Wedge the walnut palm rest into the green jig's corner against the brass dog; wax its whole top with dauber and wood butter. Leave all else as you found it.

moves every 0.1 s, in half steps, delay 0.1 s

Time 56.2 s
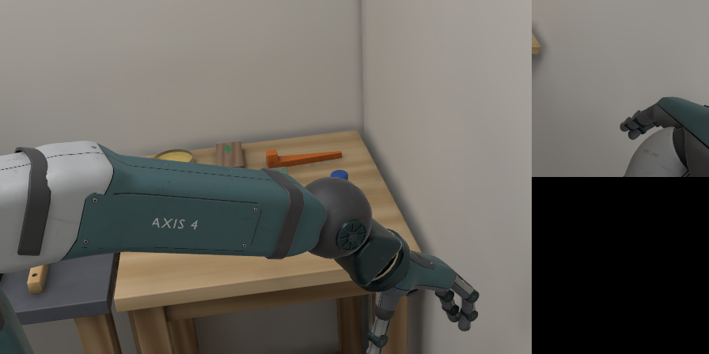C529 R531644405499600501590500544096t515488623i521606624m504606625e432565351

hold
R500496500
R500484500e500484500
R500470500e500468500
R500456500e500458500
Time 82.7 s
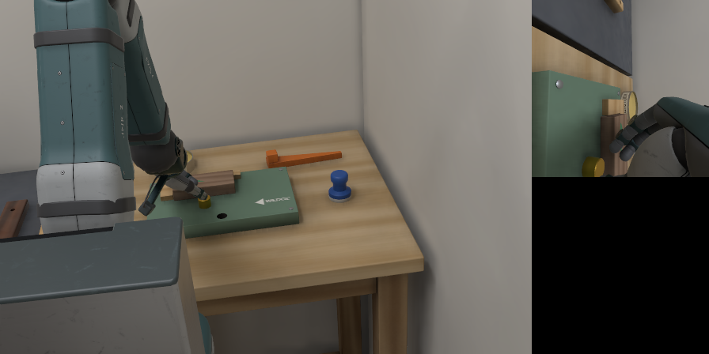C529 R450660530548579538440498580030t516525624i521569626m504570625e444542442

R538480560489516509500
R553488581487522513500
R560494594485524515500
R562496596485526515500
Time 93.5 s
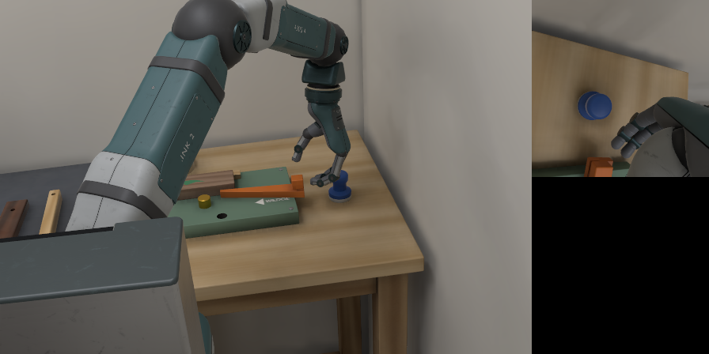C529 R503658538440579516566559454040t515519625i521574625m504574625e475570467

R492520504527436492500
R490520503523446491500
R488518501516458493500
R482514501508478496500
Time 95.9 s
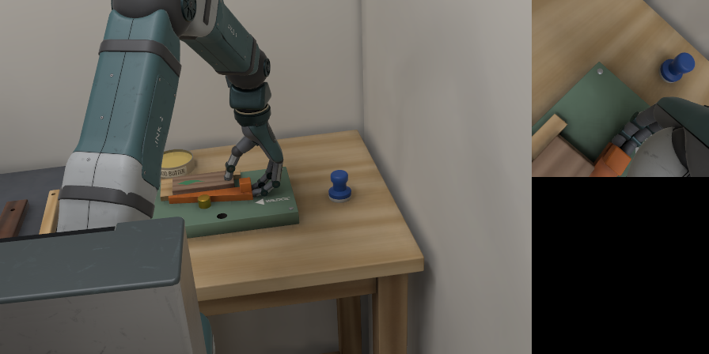C529 R472664539441581498580559509044t515519625i521578626m504579626e459557462

R466506494498498500500i499495500m500492500
R466508494i499492499m500489499
Ri499489499m500486499
R472512496i500486499m500483498
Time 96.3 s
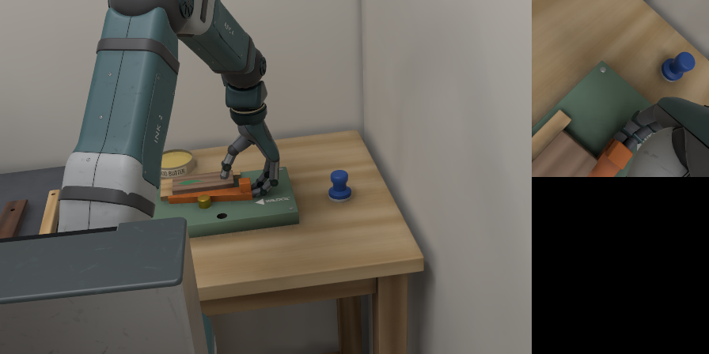C529 R470663539441581498580559511050t515519624i521584626m504585626e458556461

Ri500484499m500480498
Ri500482498m500478497
Ri499481498m501476496
Ri499480497m501475495
Ri499479497m501474495
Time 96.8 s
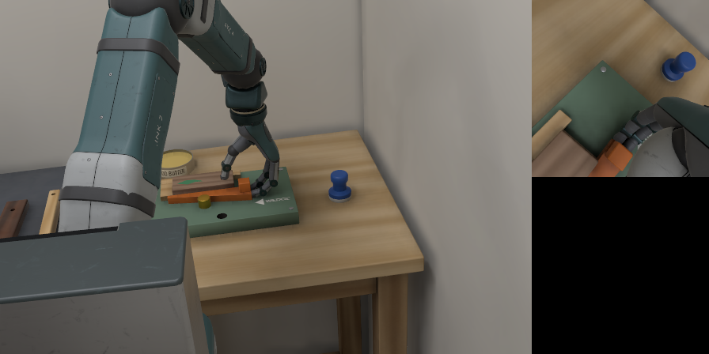C529 R471663539441581498580559511048t515519624i521581626m504584626e458556461

R470510496i499478497m501473494
R472510496i499478496m501472493
Rt500497500i499482497m501476494
R478508497
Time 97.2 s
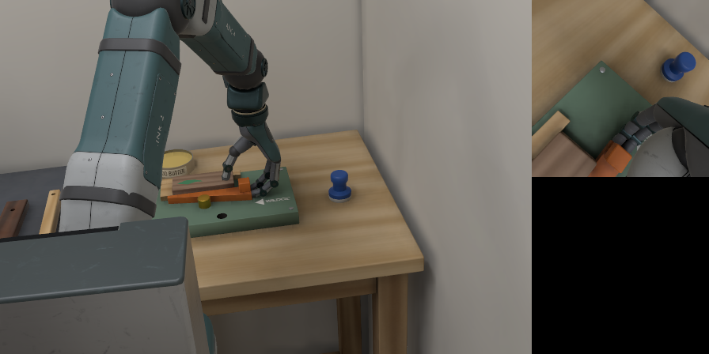C529 R471664539441581498580559511045t515519625i521578625m504581626e458556461

R494506498m500477494
R510504501m500477494
R522498501498502500500t500498500i500489498m500481494
R524476499500502500500t500496500i500496499m500489495
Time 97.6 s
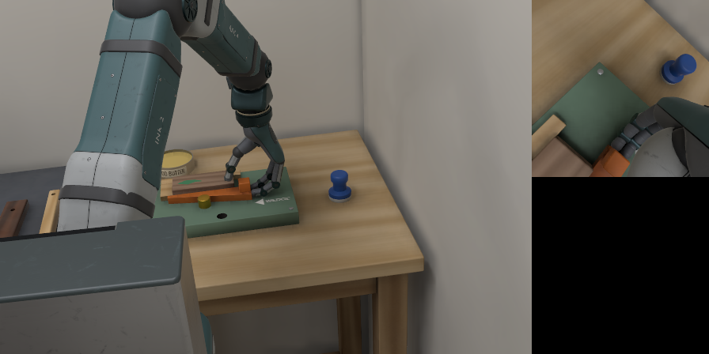C529 R473664540441581497580559510038t515517624i520568624m504570624e460558462

R524452499502502498500i500505501
R544442501518504493500i500514502m500512503
R572444500537504486500i500514502m500518505
R592458500551506477500m500517504
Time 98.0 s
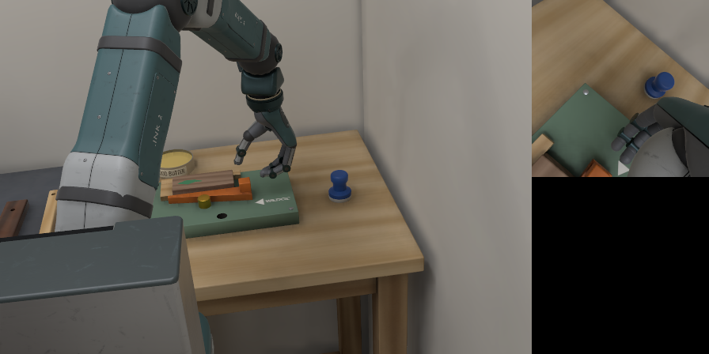C529 R481655540444583506582555514043t515513625i521574625m504568622e461554458

R600474500558506471500
R604488500558506467500
R606494500556506463500
R598512500552506463500
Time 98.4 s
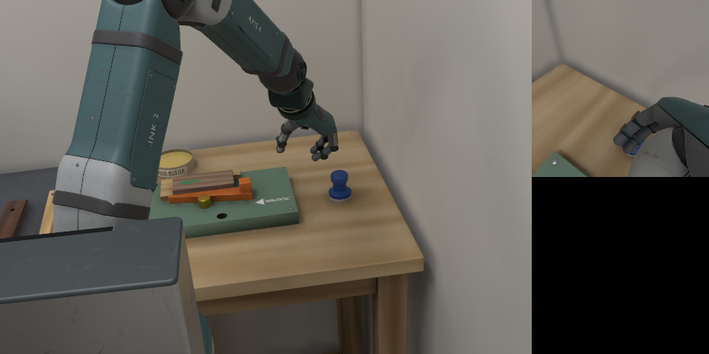C529 R503650542462583541592528527053t515513624i521581626m504581625e463547447

R586534499544506465500
R560548498530504476500
R530552498
R510536499504502496500
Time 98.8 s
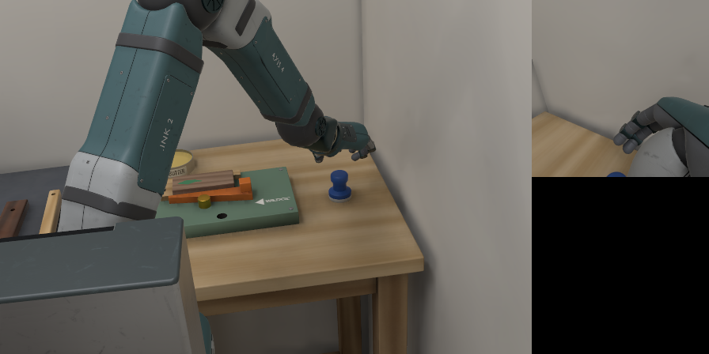C529 R518656543481575563596501528053t515513624i521581626m504581625e470551449

R502516498
hold
R500500498500500500500
R500502500t500502500i500499500m500498500
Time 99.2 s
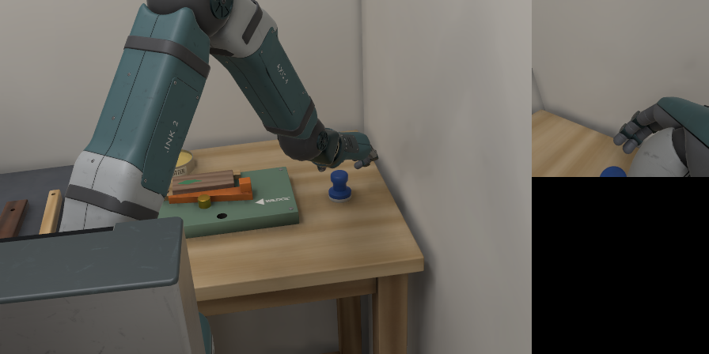C529 R519659543481574564596500528053t515513624i521581626m504581625e472554452

R500512502
R500524502t500504500i500498500m500498500
R500532502t500504500i500498500
R500534502t500501500m500499500
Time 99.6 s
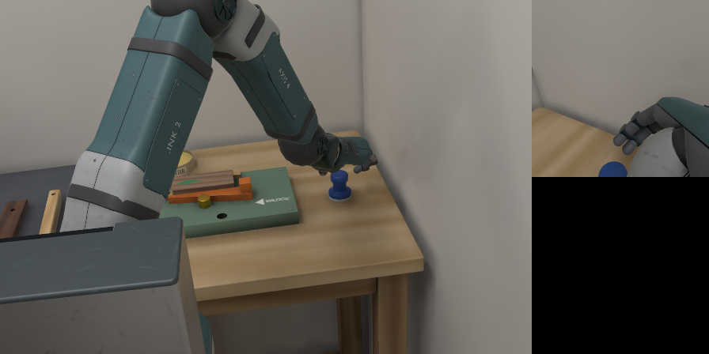C529 R519663543481574564596500528049t515515624i521579626m504579625e473555453

R500524502t501505500i500496500m500498500
Rt500501500i500498500m500499500
Rt500506499i500496499m500498499
Rt500502500i500497500m500498500
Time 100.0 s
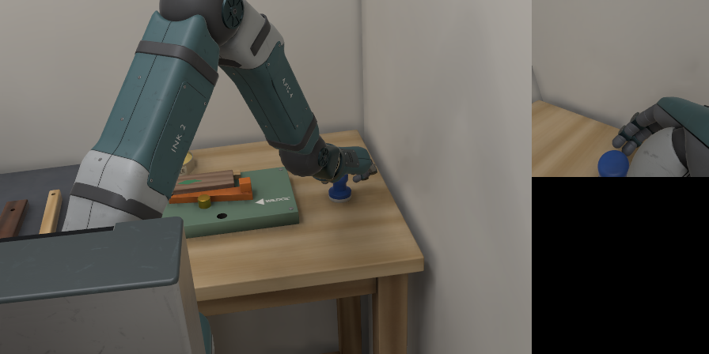C529 R519667543481574564596500528043t515519624i521576626m504578625e475558456

Rt500511500i500488500m500489500
Rt500510500
Rt500511500i500487500m500488500
Rt500501499i500497499m500494500
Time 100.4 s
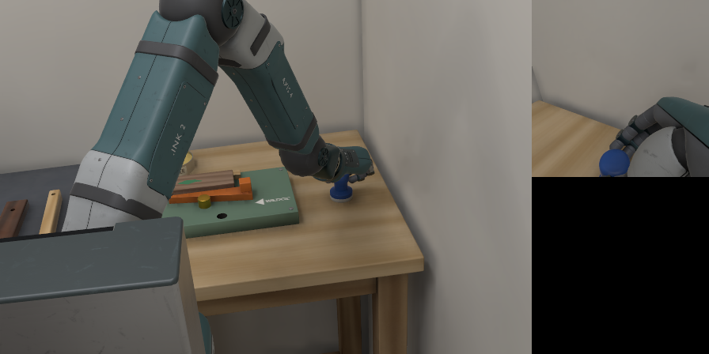C529 R519667543481574564596500528027t515526625i521568626m504568625e475558456

Rt501510497i500492497m500499499
Rt502520494i500488496m500498498
Rt503526491i500485495m500497497
Rt502524492i499485495m500495497
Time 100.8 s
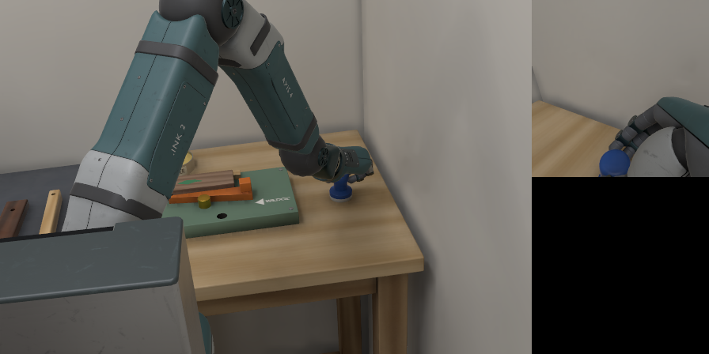C529 R519667543481574564596500528025t515527624i521566626m504567625e475558456

Ri499483495m500493498
Rt503522493
hold
hold
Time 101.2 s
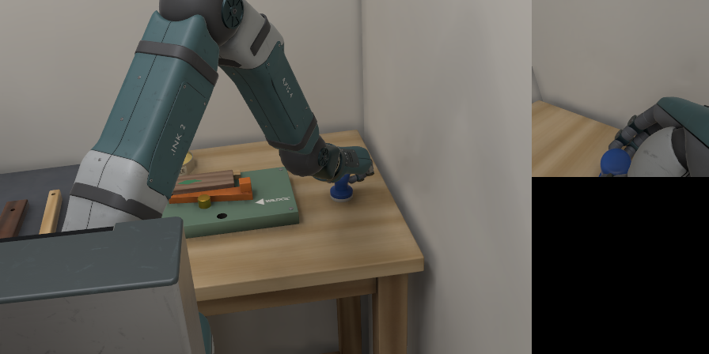C529 R519667543481574564596500528024t515528624i522567626m504568625e475558456

R490486505500498500500
R477472511500496500500
R455462521500490500500
R436460532500486500500
